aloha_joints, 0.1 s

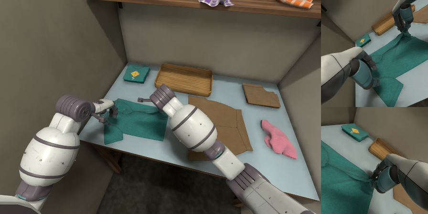R joints 37 13 -46 105 0 -91 52, 639 36 879, 0 0 -100, 99 -11 0, 1, tips 23 50 150, 30 70 153, 6 72 153. L joints 7 30 0 125 29 -81 8, 529 297 903, -1 0 -100, -98 17 1, 29, tips 21 -33 153, 30 -83 155, 6 -83 155. Torso joints 554. Base. Camera 124 6 1528, 63 5 -78, 8 -100 0
[0.125, 0.516, 0.004, 2.189, 0.498, -1.418, 0.134, 0.25, 0.021, -0.033, 0.153, 0.030, -0.083, 0.155, 0.006, -0.083, 0.155, 0.654, 0.234, -0.804, 1.833, -0.007, -1.592, 0.914, 0.01, 0.023, 0.050, 0.150, 0.030, 0.070, 0.153, 0.006, 0.072, 0.153, 0.554, 0.000, 0.000, 0.000]

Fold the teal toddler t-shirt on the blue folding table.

[0.125, 0.516, 0.004, 2.189, 0.499, -1.419, 0.134, 0.25, 0.021, -0.034, 0.153, 0.030, -0.083, 0.155, 0.006, -0.082, 0.154, 0.672, 0.218, -0.792, 1.818, -0.015, -1.616, 0.926, 0.00, 0.023, 0.052, 0.150, 0.030, 0.068, 0.152, 0.006, 0.073, 0.153, 0.554, 0.000, 0.000, 0.000]
